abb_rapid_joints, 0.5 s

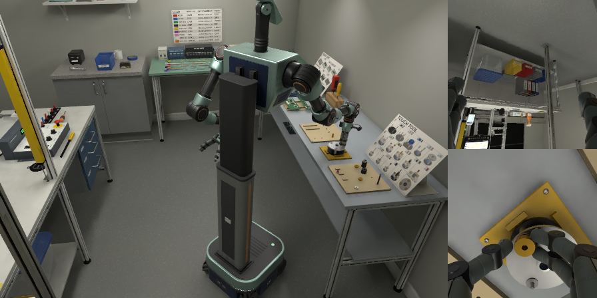R joints 34 3 50 2 -84 164, 588 -268 927, 0 -1 -100, -97 -24 0, 20, tips 0 -19 145, 12 18 146, -12 18 146. L joints -41 7 102 1 -111 84, -27 299 882, -76 10 -65, -14 -99 0, 126, tips 0 75 145, 12 -74 147, -12 -74 147. Torso joints 920. Base. Camera -1138 -912 1964, 60 59 -54, 69 -72 -1
T_ROB_R: MoveAbsJ [34.4,3.0,50.1,2.2,-84.4,164.1], vmax, fine, tool0;
T_ROB_R: g_MoveTo 20.3;
T_ROB_R: Set_thumb [0.0,-19.5,144.9];
T_ROB_R: Set_index [11.5,17.6,145.9];
T_ROB_R: Set_middle [-11.5,18.3,146.2];
T_ROB_L: MoveAbsJ [-40.8,7.4,102.5,1.5,-111.1,84.1], vmax, fine, tool0;
T_ROB_L: g_MoveTo 126.1;
T_ROB_L: Set_thumb [0.0,75.1,145.5];
T_ROB_L: Set_index [11.5,-74.1,146.5];
T_ROB_L: Set_middle [-11.5,-74.1,146.5];
Set_torso [920.3];
Set_base [0.0,0.0,0.0];

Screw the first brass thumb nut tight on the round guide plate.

T_ROB_R: MoveAbsJ [33.8,3.0,51.0,2.2,-84.7,110.2], vmax, fine, tool0;
T_ROB_R: g_MoveTo 22.9;
T_ROB_R: Set_thumb [0.0,-20.1,144.9];
T_ROB_R: Set_index [11.5,19.1,145.9];
T_ROB_R: Set_middle [-11.5,20.0,146.2];
Set_base [-0.1,-0.1,0.0];
